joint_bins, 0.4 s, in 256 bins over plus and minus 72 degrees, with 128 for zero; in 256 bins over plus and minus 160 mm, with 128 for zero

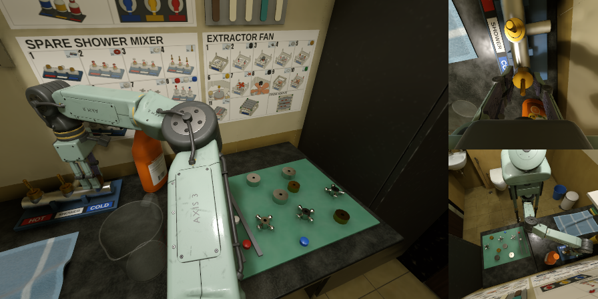R joints 13 115 -96 75 -64 91 156, 755 258 88, 0 0 -100, 99 -10 0, 36. Torso joints 601. Base. Head -13 34. Camera 242 -21 488, 80 -19 -56, -23 -97 0

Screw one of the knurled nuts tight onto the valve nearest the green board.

128 128 128 128 128 128 128 101 128 128 128 128 128 128
